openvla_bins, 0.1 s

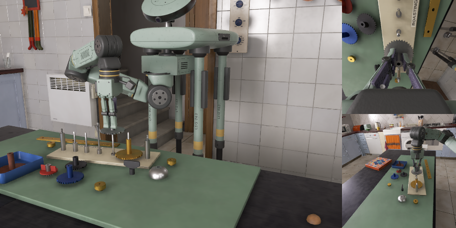R -196 27 973, 0 97 24, 25 -23 94, 15. Base. Camera 395, 0 -97 -24

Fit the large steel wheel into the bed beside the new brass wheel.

128 132 129 128 128 128 0 128 128 128
